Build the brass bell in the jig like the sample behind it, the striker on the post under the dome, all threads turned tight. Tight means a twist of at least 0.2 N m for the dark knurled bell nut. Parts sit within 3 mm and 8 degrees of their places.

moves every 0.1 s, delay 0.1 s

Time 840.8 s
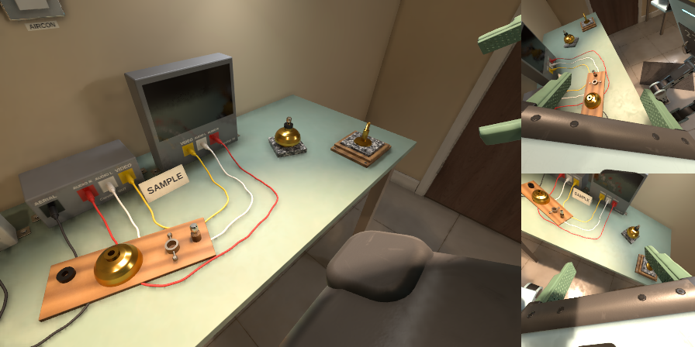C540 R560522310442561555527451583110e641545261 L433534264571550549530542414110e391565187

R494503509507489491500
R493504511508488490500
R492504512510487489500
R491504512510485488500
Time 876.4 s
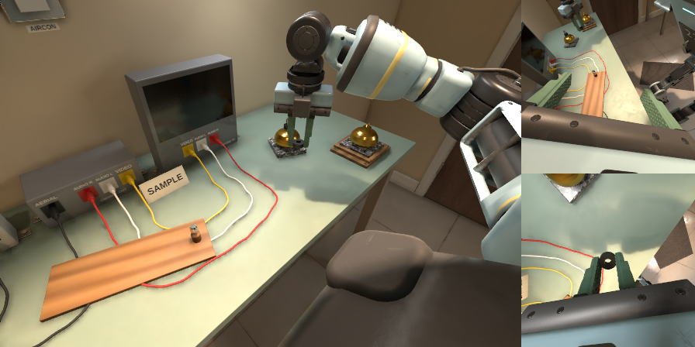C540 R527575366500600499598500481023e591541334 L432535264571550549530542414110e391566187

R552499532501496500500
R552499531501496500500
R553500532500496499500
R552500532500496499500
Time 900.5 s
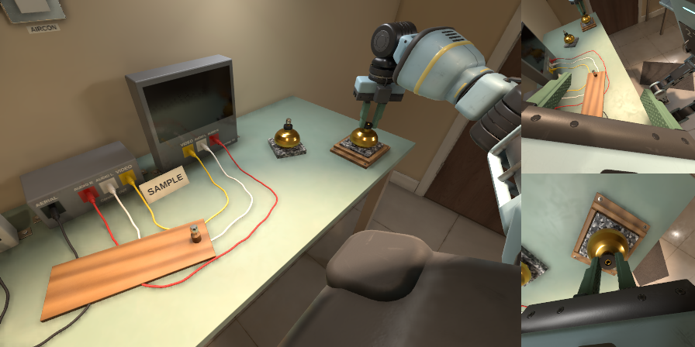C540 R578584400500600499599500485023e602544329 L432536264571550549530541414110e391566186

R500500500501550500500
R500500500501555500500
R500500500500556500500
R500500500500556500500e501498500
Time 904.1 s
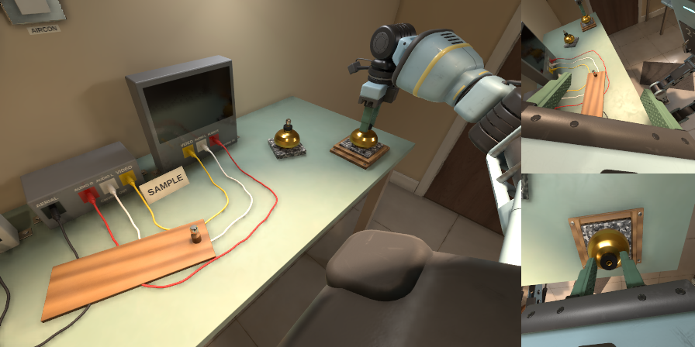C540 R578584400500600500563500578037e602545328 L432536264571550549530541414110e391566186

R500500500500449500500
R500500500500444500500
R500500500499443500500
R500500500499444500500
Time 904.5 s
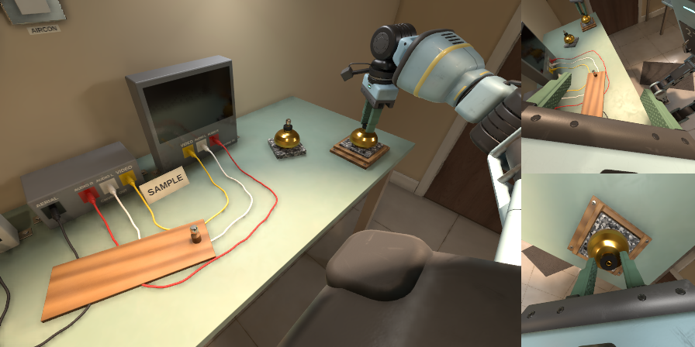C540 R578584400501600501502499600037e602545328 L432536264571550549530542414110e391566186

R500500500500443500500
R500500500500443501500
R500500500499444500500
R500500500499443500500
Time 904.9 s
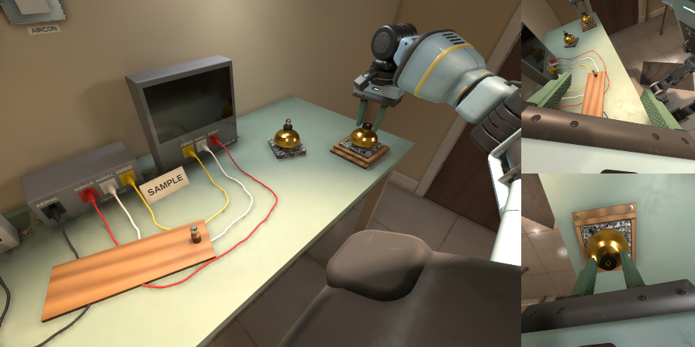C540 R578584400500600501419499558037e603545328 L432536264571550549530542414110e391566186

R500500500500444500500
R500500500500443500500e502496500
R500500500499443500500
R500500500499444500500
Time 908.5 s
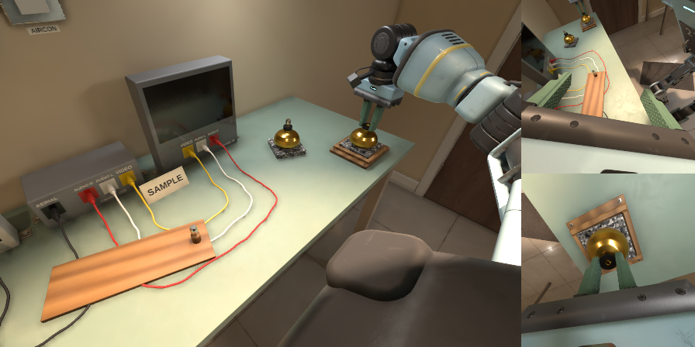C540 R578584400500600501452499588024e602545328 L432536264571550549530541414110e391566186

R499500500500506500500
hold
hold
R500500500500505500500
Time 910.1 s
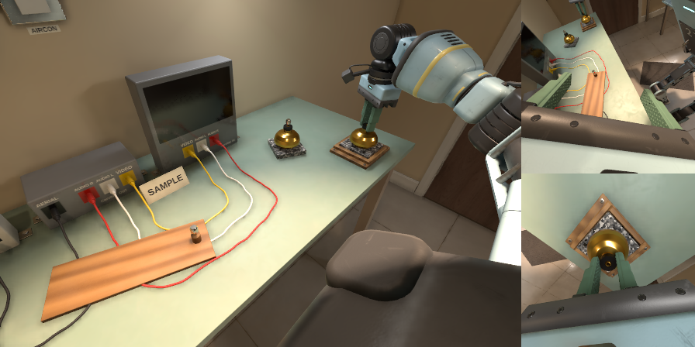C540 R578584400500600500483500599025e602546328 L432536264571550549530541414110e391566186

hold
hold
R500500500500506500500
R500500500500512500500
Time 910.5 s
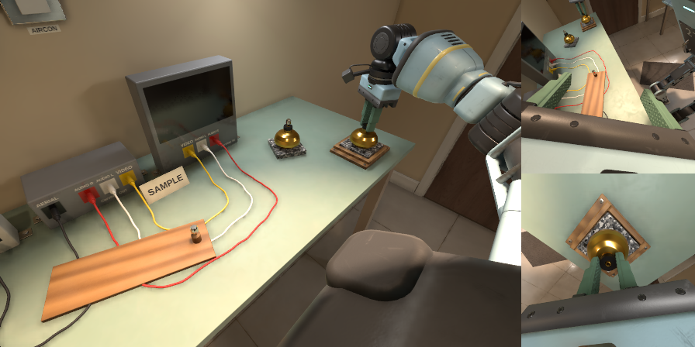C540 R578584400500600500486500599025e602546328 L432536264571550549530541414110e391566186

R500500499500514500500
R500500499500513500500
R500500499500508500500
hold
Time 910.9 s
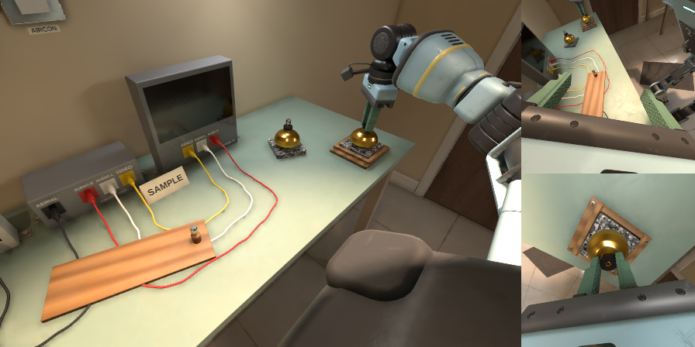C540 R578584400500600501505499600024e602546328 L432536264571550549530541414110e391566186

hold
R500500499500506500500
R500500499500512500500
R500500499499513500500
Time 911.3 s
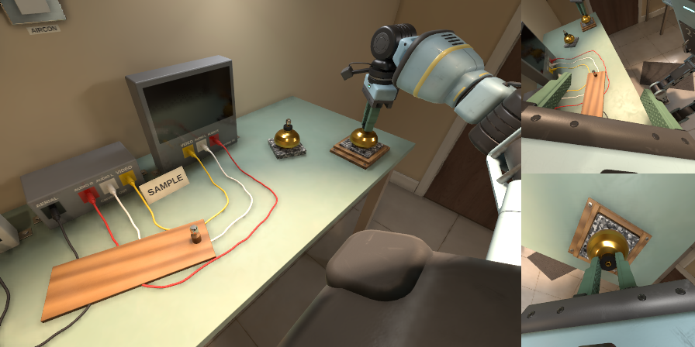C540 R578584400500600501512499599024e602546328 L432536264571550549530541414110e391566186

R500500499499512500500
R500500499500508499500
hold
hold
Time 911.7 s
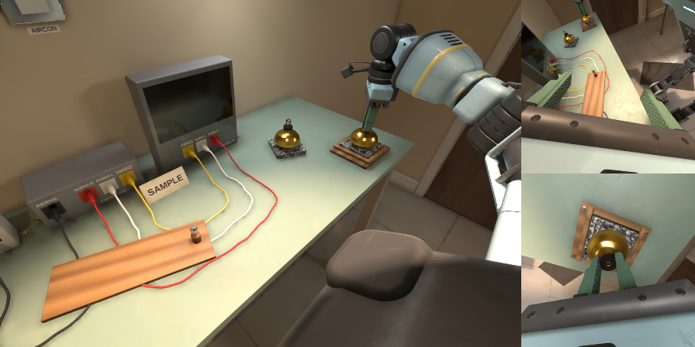C540 R578584400501600501525499597023e602546328 L432536264571550549530541414110e391566186

R501500499500505500500
R501500499500508500500
R501500499500509500500e502496500
R500500499499508500500
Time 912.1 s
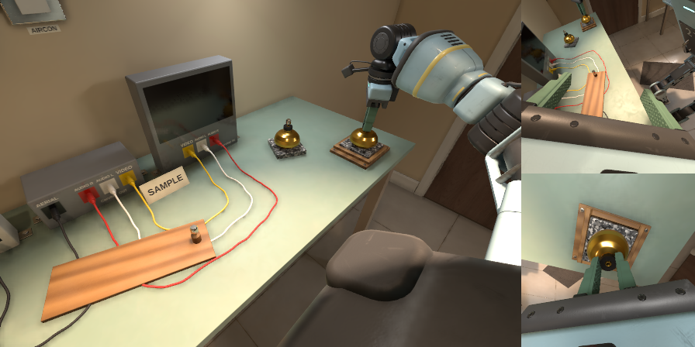C540 R578584400500600501532499595023e602546328 L432536264571550549530541414110e391566186

hold
hold
R501500499500505500500
R501500499500509500500
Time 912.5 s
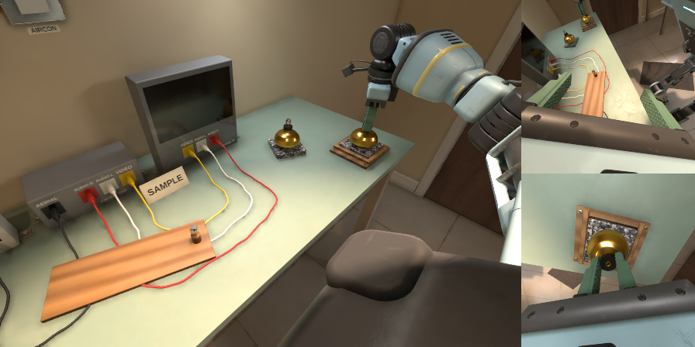C540 R578584400500600500537500593024e602545328 L432536264571550549530541414110e391566186

R500500499500510500500
R500500499500508500500
R500500499500505500500
hold
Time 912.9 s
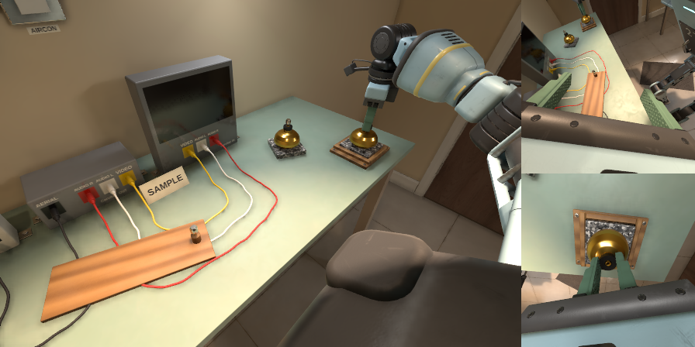C540 R578584400500600501548499588024e602545328 L432536264571550549530541414110e391566186

hold
R500500499499501500513
hold
hold
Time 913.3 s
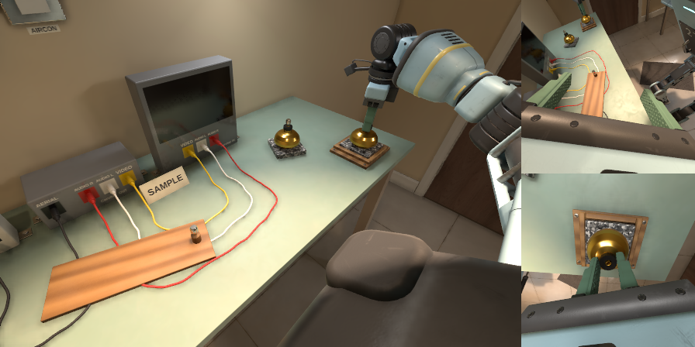C540 R578585400500600500549500587034e602545328 L432536264571550549530541414110e391566186

hold
R499499500
R499493500
R499486500500499500500
R497487498500494500500
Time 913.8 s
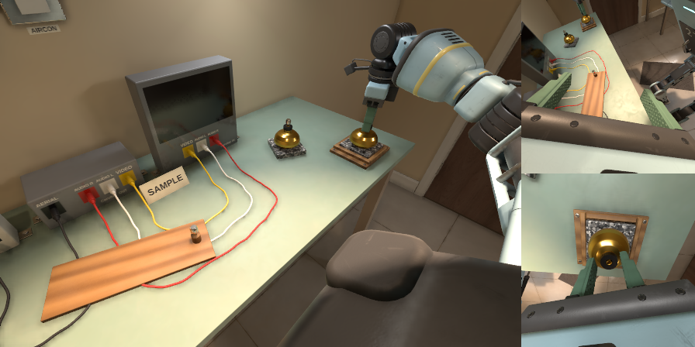C540 R578583400500600500549500587037e602545329 L432536264571550549530541414110e391566186

R493491494500487499500
R485495487500472499500
R476498481500457500500
R471500477500449501500
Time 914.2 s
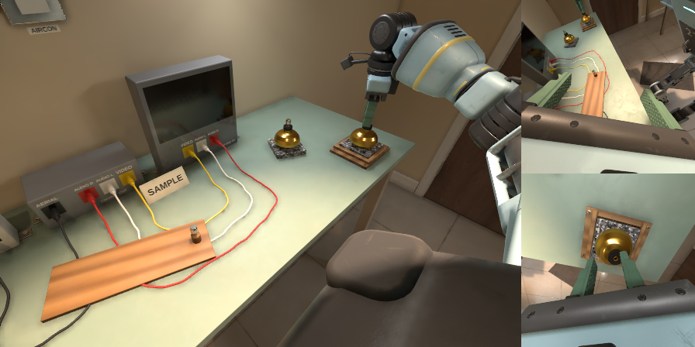C540 R574579397501600500528500596037e602544328 L432536264571550549530541414110e391566186

R469501476499447501500
R469501476499446500500
R469500476499446500500
R470500476499446500500
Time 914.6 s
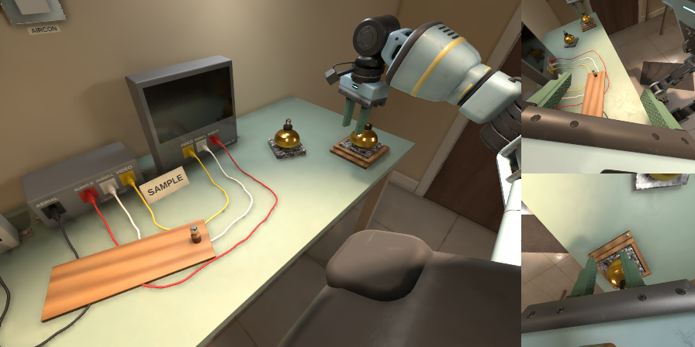C540 R561579387501600501450499587037e605544327 L432536264571550549530541414110e391566186

R469500476499446501500
R469501476499446501500
R470503476499446500497e494501505
R470505476499445500500
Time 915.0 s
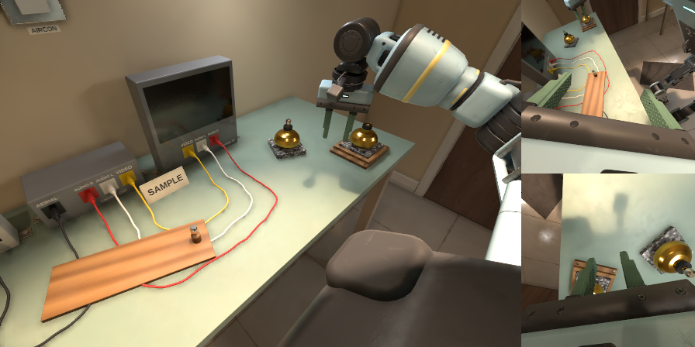C540 R547579376500600501403500523037e604545327 L432536264571550549530541414110e391566186

R469505476500446501500
R469507476500446500500
R469507476499445500500
R470507477499446500500
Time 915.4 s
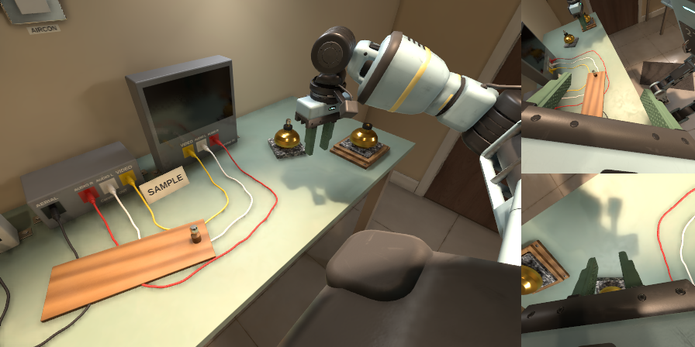C540 R534581365500600501418500443034e599547330 L432536264571550549530541414110e391566186

R469507476499446500500
R470506476500446500500e482507508
R470506476500446501500e480506508
R469506476499446500500e475508509
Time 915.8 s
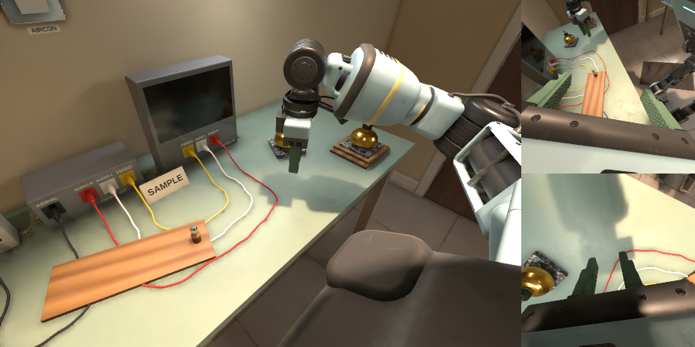C540 R522584356500600500476500403034e591551334 L432536264571550549530541414110e391566186

R469506476499446500500e472508509
R469504476500446500500
R470502476500446500500e474502507
R470500477501447500500e472495507
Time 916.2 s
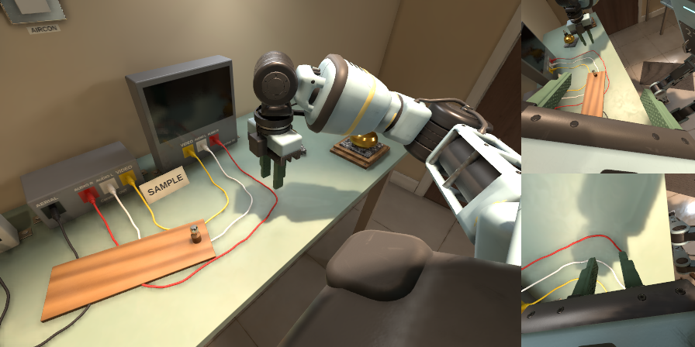C540 R508587346500600499555499417034e580554338 L432536264571550549530541414110e391566186

R470500477502446499500e471492507
R469500478507445499500e471492506
R468499479512445501500e473489504
R467499479514446503500e479492503
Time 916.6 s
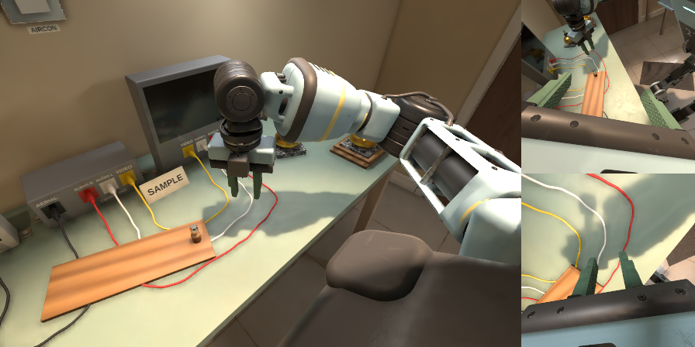C540 R493587334500600505600500494034e567551341 L432536264571550549530541414110e391566186

R466499479515446506500e483498501
R465500478513447510500e492503500
R466499477511449512500e498507499
R472499482510460514500e507511499
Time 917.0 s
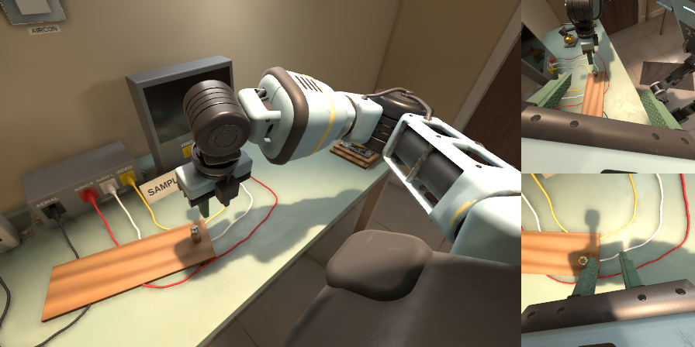C540 R478587325480596520572500569034e559550341 L432536264571550549530541414110e391566186

R480498488508473515500e513512498
R489498495506486515500e520509498
R495498499505496514500
R498499500503500510500
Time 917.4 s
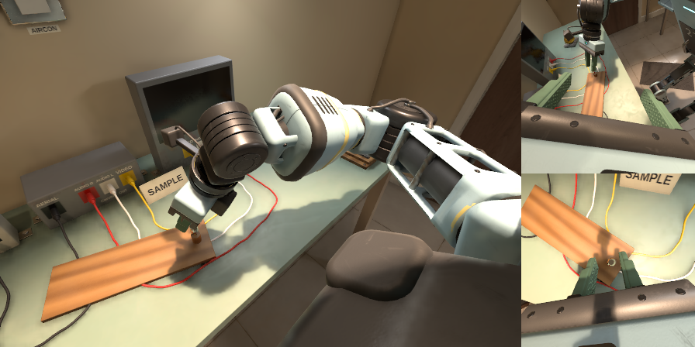C540 R469586319455587518536499593034e563554341 L432536264571550549530542414110e391566186

R499499501501500505500
R500500501500500502500
hold
hold
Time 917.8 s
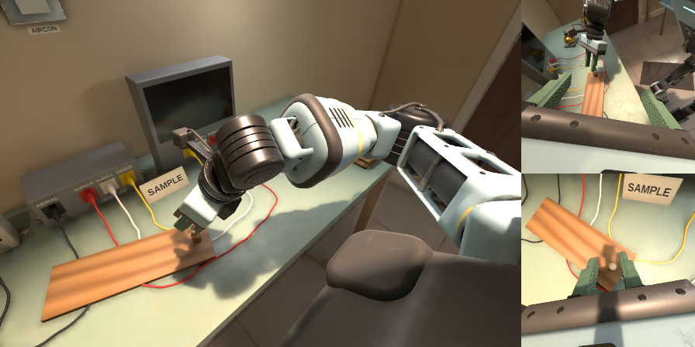C540 R468586319444580521535500594034e567555340 L432536264571550549530541414110e391566186

R501501501
R501504502
R501510501
R500514500
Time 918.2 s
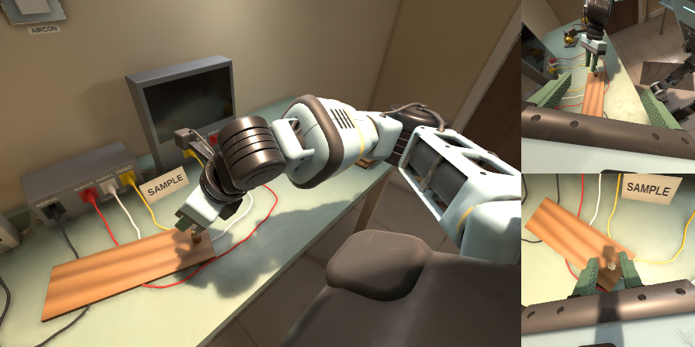C540 R468586320444580521535500594034e568556340 L432536264571550549530542414110e391566186

R500516499
R500515500
R500511500
R500506500
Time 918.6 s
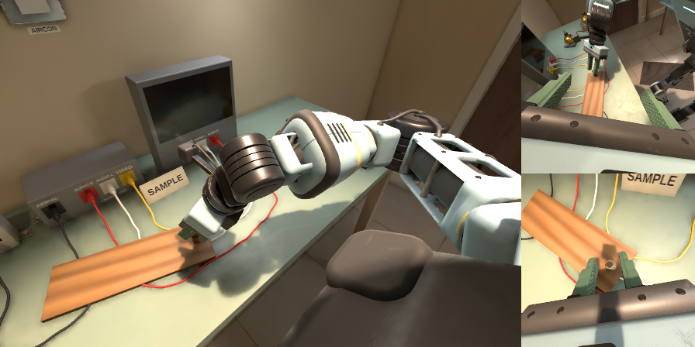C540 R468592320444580521535500594034e569559339 L432536264571550549530541414110e391566186

hold
hold
R500500500500500500466
hold
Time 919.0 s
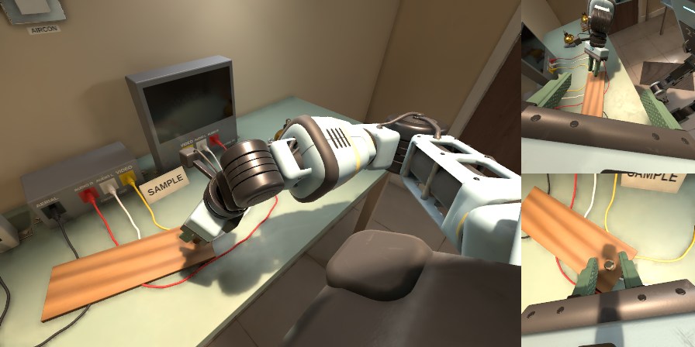C540 R468594320444580521535500594034e569559339 L432536264571550549530542414110e391566186

hold
hold
hold
hold
R500495500
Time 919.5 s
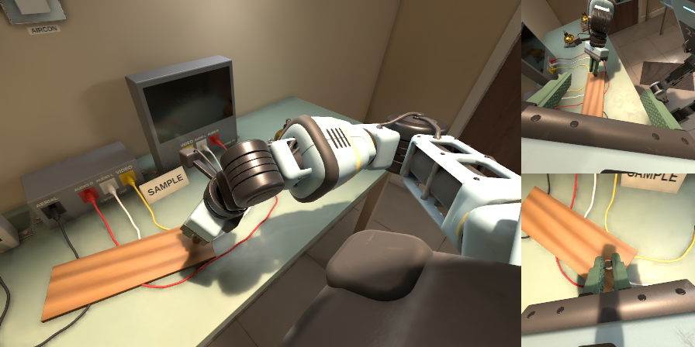C540 R468594320444580521535500594014e569559339 L432536264571550549530541414110e391566186

R500489500
R501477500
R503466502500501500500
R513461510500505500500
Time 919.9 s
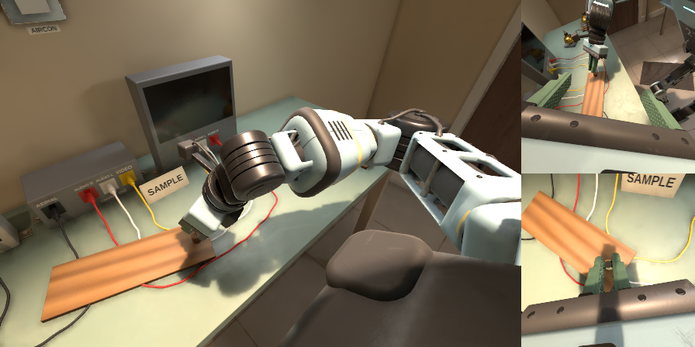C540 R468589320444580521535500594014e569557339 L432536264571550549530541414110e391566186

R525461519500509500500
R537470528500514500500
R546480534500517499500
R551490537500518499500
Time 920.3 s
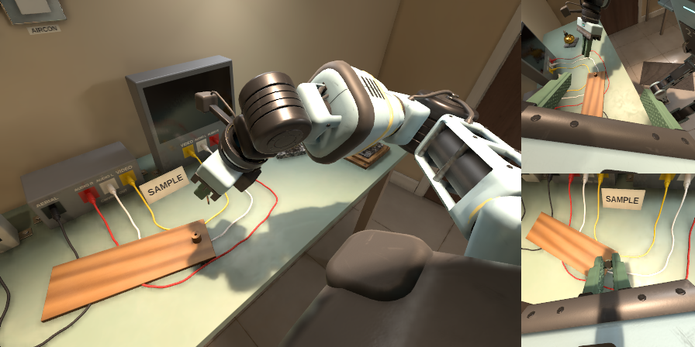C540 R479573327447580528547500588014e577549339 L432536264571550549530542414110e391566186

R552497537500518500500
R551501537500518500500
R552500537500519500500
R552500537500519499500
